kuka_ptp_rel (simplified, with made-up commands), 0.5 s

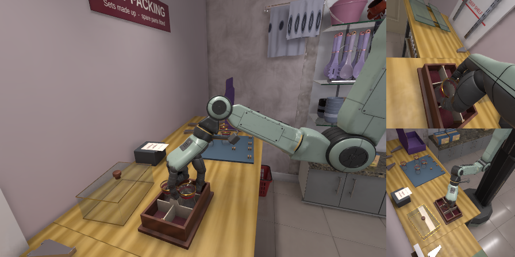R joints -13 8 107 21 -84 -33, 554 199 88, 0 0 -100, 65 76 0, 32, tips 19 21 149, 20 90 150, 8 54 76, -13 51 67. Torso joints 743. Camera 309 581 441, 45 -83 -33, -88 -46 -6

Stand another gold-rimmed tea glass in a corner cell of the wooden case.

PTP_REL {A1 0.01, A2 0.12, A3 0.43, A4 -0.02, A5 -0.51, A6 0.20}
GRIP(41.3)
SET_thumb({thumb_x -0.1, thumb_y -3.9, thumb_z 0.0})
SET_index({index_x 0.0, index_y 7.1, index_z -0.1})
SET_middle({middle_x 0.0, middle_y -1.7, middle_z 13.0})
SET_ring({ring_x 0.1, ring_y -2.2, ring_z 11.1})
